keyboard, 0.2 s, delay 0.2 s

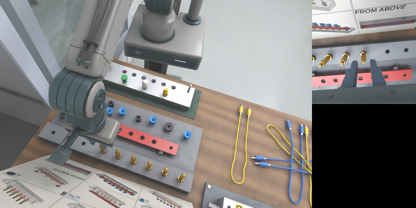R -103 500 183, 0 100 0, -95 0 32, 24. Camera 588, 8 85 52, 100 -9 0

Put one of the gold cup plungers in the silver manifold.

> a1 f13
